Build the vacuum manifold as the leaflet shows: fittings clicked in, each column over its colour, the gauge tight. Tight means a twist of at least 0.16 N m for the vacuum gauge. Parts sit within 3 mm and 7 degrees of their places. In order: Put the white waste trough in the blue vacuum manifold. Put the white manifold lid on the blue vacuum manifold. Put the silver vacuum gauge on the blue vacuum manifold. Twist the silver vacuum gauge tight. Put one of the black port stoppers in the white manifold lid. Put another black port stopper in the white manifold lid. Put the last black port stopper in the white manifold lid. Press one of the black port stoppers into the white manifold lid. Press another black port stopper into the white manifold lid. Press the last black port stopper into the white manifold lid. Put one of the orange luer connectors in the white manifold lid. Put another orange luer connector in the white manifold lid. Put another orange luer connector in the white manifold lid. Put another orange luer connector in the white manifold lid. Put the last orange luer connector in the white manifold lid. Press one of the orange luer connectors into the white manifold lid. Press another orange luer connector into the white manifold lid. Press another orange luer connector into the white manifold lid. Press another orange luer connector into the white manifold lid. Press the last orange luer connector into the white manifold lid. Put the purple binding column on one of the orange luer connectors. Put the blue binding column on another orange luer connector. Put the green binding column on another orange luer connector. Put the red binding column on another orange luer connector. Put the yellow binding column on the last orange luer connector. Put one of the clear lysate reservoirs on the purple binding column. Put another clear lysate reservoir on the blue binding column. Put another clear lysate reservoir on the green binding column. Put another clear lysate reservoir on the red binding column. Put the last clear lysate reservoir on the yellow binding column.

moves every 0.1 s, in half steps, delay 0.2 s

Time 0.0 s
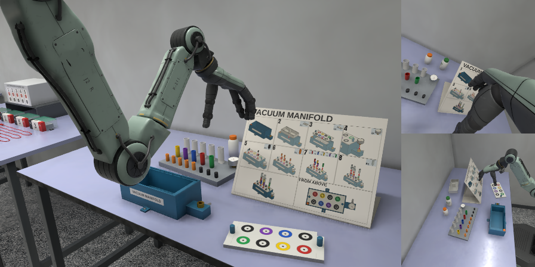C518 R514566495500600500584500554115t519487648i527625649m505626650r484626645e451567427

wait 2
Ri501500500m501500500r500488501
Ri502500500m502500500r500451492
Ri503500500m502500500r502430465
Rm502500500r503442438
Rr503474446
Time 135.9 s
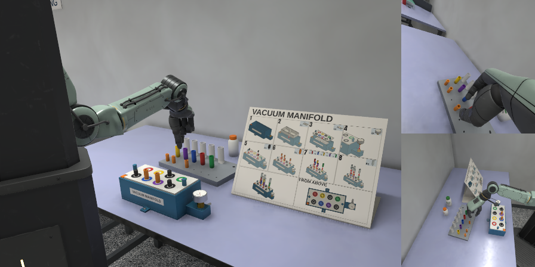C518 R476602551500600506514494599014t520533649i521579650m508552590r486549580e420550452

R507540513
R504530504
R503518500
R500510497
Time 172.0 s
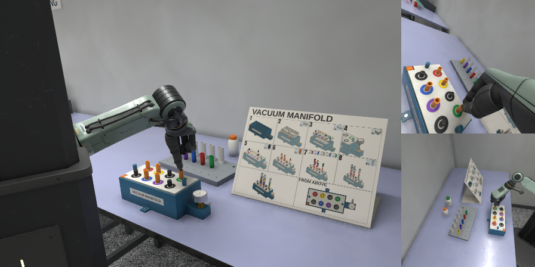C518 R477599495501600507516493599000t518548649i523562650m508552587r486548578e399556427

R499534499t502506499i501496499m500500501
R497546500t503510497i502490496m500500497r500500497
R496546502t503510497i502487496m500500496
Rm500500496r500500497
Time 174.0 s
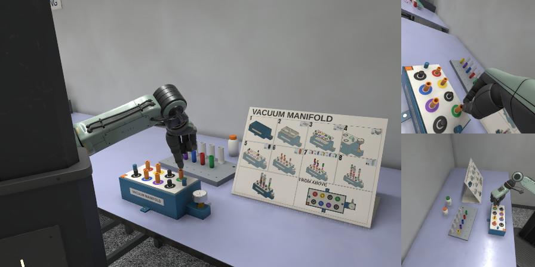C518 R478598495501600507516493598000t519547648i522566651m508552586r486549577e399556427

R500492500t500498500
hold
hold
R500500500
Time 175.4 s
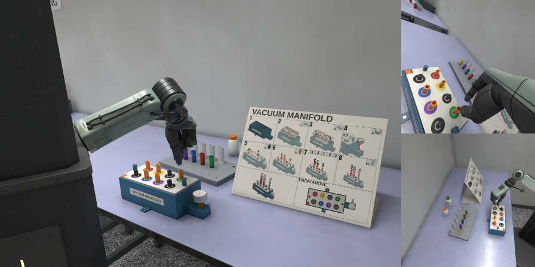C518 R477594495501600507516493599001t520541649i521571650m508552589r486548580e400556427

Rt499504500i500495500
Rt499504500i500495500
Rt500504500i501495500
R500506500t500504500i500497500
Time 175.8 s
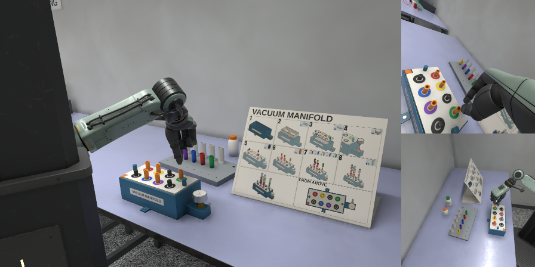C518 R477594495501600507516493599000t519546649i522565651m508552589r486548580e400556427

R500520500500502500500t501503499i501495499
R497530500t501505498i501493498m500500497r500501497
R497528500i501494498m500500496r500500496
R500526500t500505499i500496499m500500496
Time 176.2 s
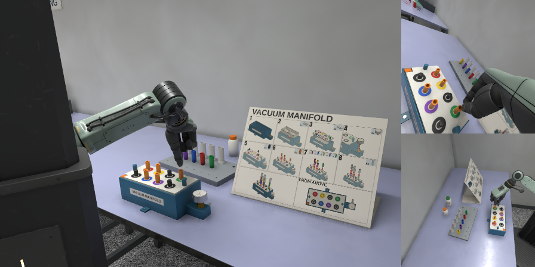C518 R477597495501600507516493598000t519547649i522563651m508552589r486548580e399556427

R500528500m500500497r500501497
R500530500t500504499i500499500m500500499r500501499
R499542499t501507499i501496499m500500501r500501500
R499550501t502511497i502490497m500500499r500500499
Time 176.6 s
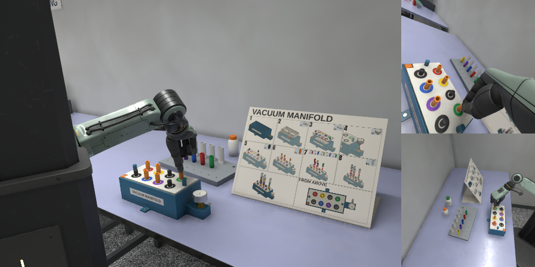C518 R477602495501600507516493598000t519548649i522562650m508553584r486549575e398556427

Ri502488496m500500496r500500497
R499542504
R499524504m500500496r500501497
R499508504t501508498i501490497m500500496r500501497
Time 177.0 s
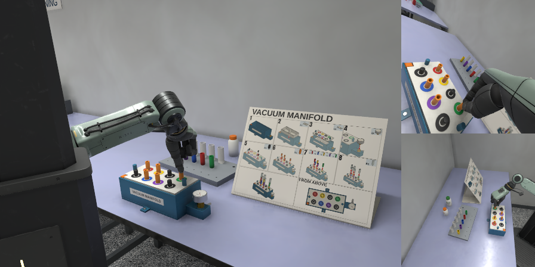C518 R478602494502600508517492598000t519550648i523563651m508553581r486549572e398556427

R499496504t501507498i501491497m500501497
R499488501t501505498i501495498m500501500
Rt501504499i500497499m500500504r500500503
R500494500t501503499i500500501m500499506r500499505
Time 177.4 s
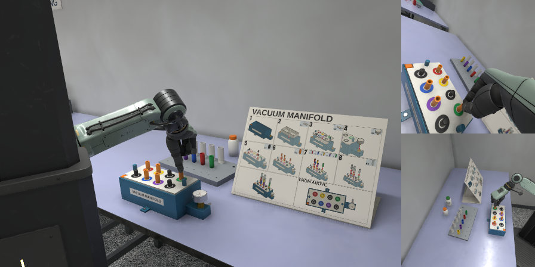C518 R477601495501600507517493598000t519548649i523561650m508553578r486550570e398556427

Rt501505499i500499500m500499507r500499506
Rt502514496i502489496m500500503r500499503
R500496500t502511497i502489497
R500488500t501502499i500499499m500500501r500500501
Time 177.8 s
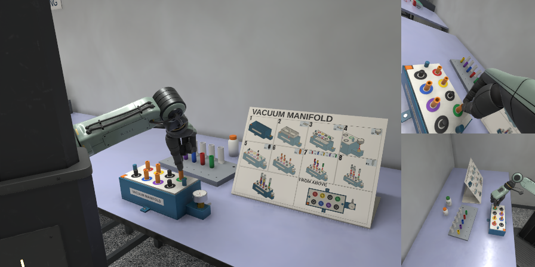C518 R477600495501600507517493598000t519549649i522564651m508552585r487549575e398556427

R499480499t501491499i498514501m500500503r500500503
R500478500t501484500i498517500m500500504r500499504
R500480500t500485500m500500503
R500486500
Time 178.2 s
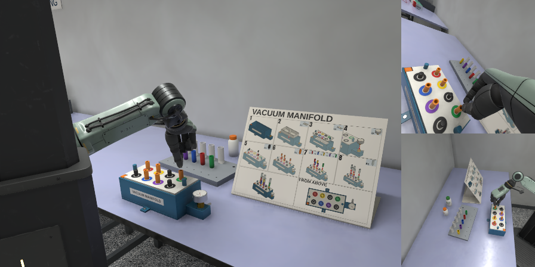C518 R477596495501600507517493598002t520541648i521572651m508552588r487549578e399556427

R500492500t500497500
hold
hold
hold
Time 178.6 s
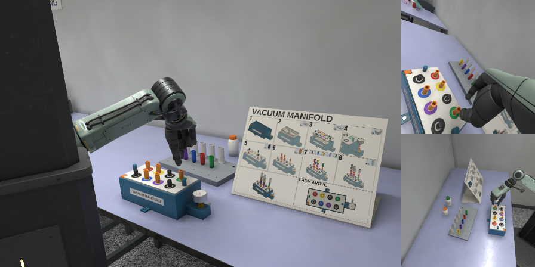C518 R477594495501600507517493598014t519532649i521579651m508552589r487548580e399556427

R501502520t500499500i499502500
R500502544t500498500i499503500
R499504565
R500504582t500499500
R499504595
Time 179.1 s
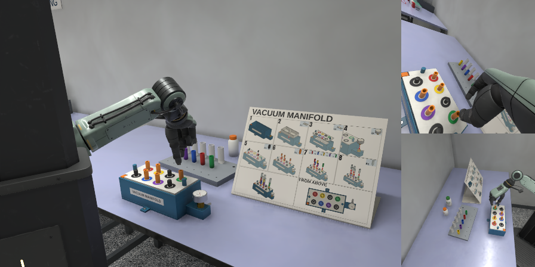C518 R477594501501600507517493598017t519531649i520581651m508552589r487548580e403556429

R499504600
R497506602
R499506603
R499504603
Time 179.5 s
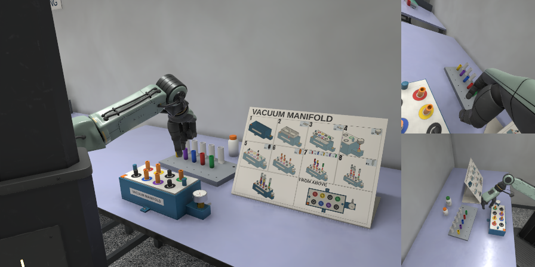C518 R477595520501600506516494598017t519531648i520582651m508552589r487548580e409555435

R499504603
R499508603
R499510600
R499512598
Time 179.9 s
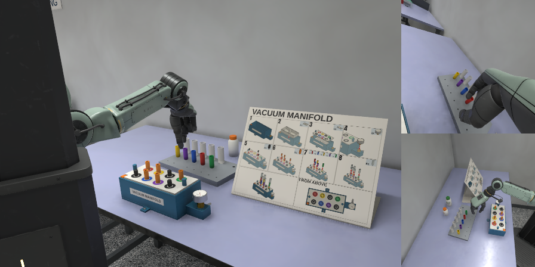C518 R477597545501600506516494598017t519531648i520582651m508552589r487548580e419551450

R500512593
R499516579
R499520565
R500524550
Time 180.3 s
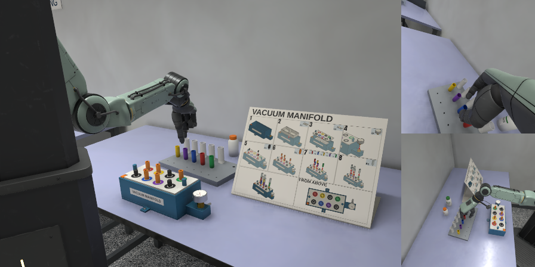C518 R476600566501600506516494598017t519531648i520582651m508552589r487548580e425544465

R501524534501502499500
R500522517
R500518506
hold
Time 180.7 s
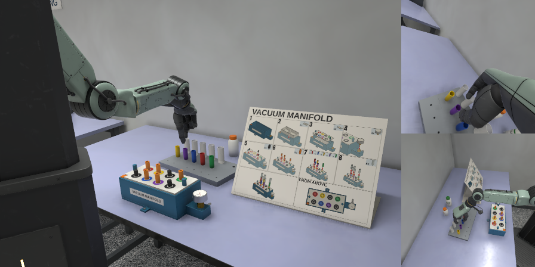C518 R476605576501600506517494598017t519531648i520582651m508552589r487548580e427540471

hold
hold
hold
R500520500
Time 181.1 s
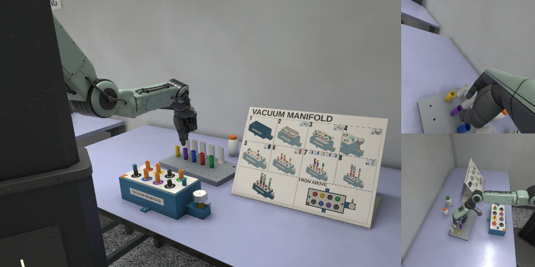C518 R476607576501600506517493598017t519531648i520582651m508552589r487548580e427540472

R500538500
R500542500
R500538500
R500532497
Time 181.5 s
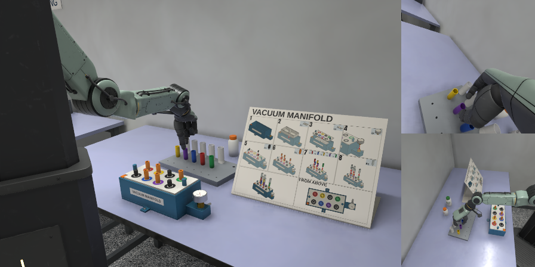C518 R476613576501600506517493598017t519531648i520582651m508552589r487548580e428539473

R500524497
R500512500501500499500
hold
hold
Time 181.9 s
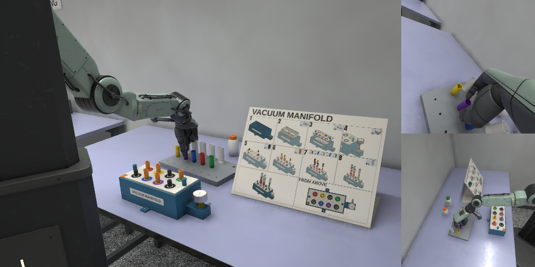C518 R476619576501600507517493598017t519531648i520582651m508552589r487548580e429538474

hold
Rt500503500i501495500
Rt500507500i501493500
Rt500510500i501493500
Rt500504500i500493500
Rt500503500
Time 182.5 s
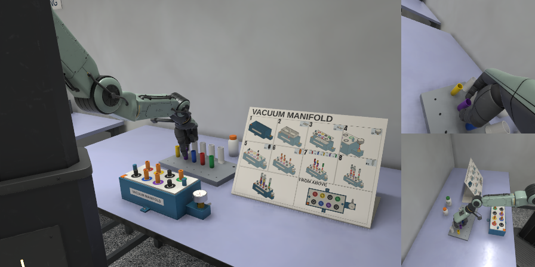C518 R476619576502600507517493598010t519535649i521577651m508552589r487548580e429538474

Rt500502499i500495498
Rt501510497i502490496m500500497r500501497
Rt502516495i503485495m500500496r500500496
Rt502518495i503485495
